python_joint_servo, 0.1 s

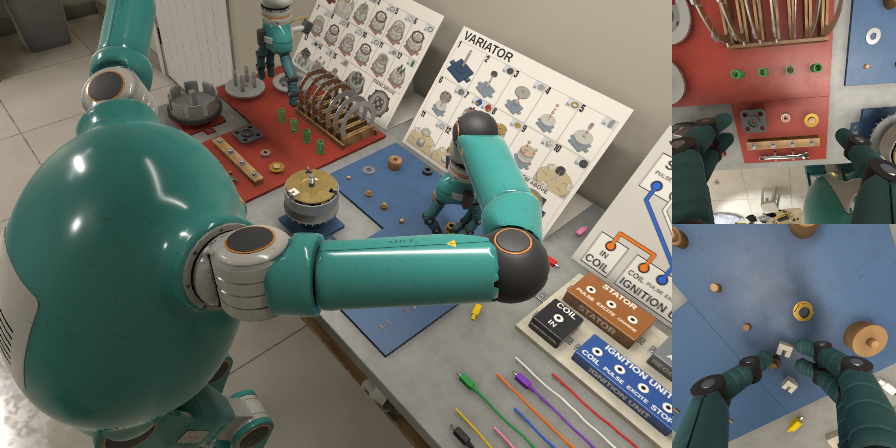R joints 110 71 -77 102 -81 87 -96, 519 -213 902, 0 0 -100, 88 -48 0, 23, tips 0 -21 145, 12 20 147, -12 19 146. L joints 134 87 -85 117 -64 95 -36, 419 243 1031, 0 0 -100, -10 -100 0, 110, tips 0 64 145, 12 -63 147, -12 -63 147. Torso joints 396. Base. Camera -118 -645 1644, 44 55 -71, 80 -60 4
right.servo_j([1.923, 1.232, -1.351, 1.773, -1.420, 1.517, -1.671])
right.gripper.move(0.023)
right.move_thumb(0.000, -0.021, 0.145)
right.move_index(0.012, 0.020, 0.147)
right.move_middle(-0.012, 0.019, 0.146)
left.servo_j([2.343, 1.519, -1.484, 2.047, -1.114, 1.653, -0.631])
left.gripper.move(0.110)
left.move_thumb(0.000, 0.064, 0.145)
left.move_index(0.012, -0.063, 0.147)
left.move_middle(-0.012, -0.063, 0.147)
torso.move(0.396)
base.move(0.000, 0.000, 0.000)

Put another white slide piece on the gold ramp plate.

right.servo_j([1.919, 1.232, -1.352, 1.777, -1.423, 1.513, -1.671])
right.move_thumb(0.000, -0.020, 0.145)
left.gripper.move(0.111)
left.move_thumb(0.000, 0.065, 0.146)
